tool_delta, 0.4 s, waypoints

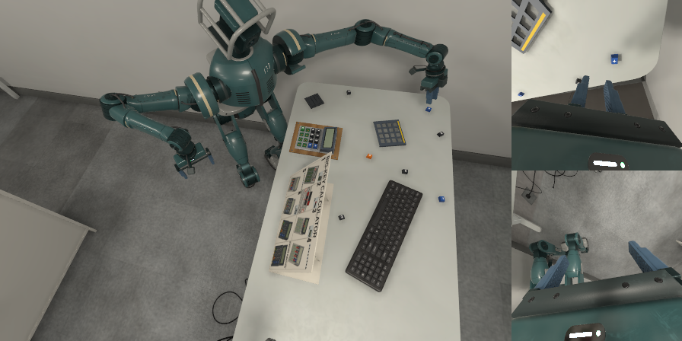R -345 947 515, 0 100 0, -87 0 -49, 110. L 661 1026 840, 23 93 -27, 76 1 65, 28. Base. Camera 1134, -11 88 46, 99 12 0

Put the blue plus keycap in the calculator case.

R500500500 L515539558485497463500 B500500500
